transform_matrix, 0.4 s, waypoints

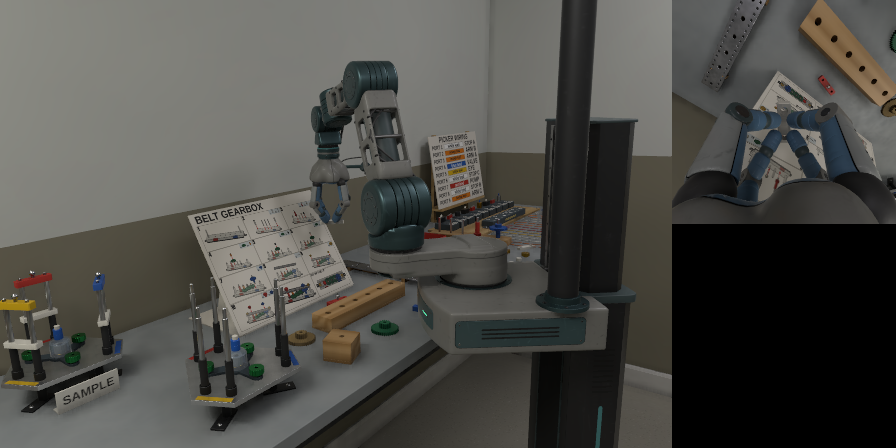R 362 -340 207, 0 -1 -100, 74 68 -1, 18, tips 0 -18 154, 18 0 155, 0 18 155, -18 0 155. Base. Camera 330 1054 492, 1 -98 -22, -100 -1 -4
matrix: -0.676 0.737 0.000 0.362 0.737 0.676 -0.008 -0.340 -0.006 -0.005 -1.000 0.207; gripper: 0.018; thumb: 0.000 -0.018 0.154; index: 0.018 0.000 0.155; middle: 0.000 0.018 0.155; ring: -0.018 0.000 0.155
base: 0.000 0.000 0.000

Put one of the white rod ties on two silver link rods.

matrix: -0.837 0.547 -0.002 0.416 0.547 0.837 -0.003 -0.195 0.000 -0.004 -1.000 0.217; gripper: 0.003; thumb: 0.000 0.005 0.140; index: -0.018 0.000 0.128; middle: 0.000 -0.020 0.127; ring: 0.019 0.000 0.127
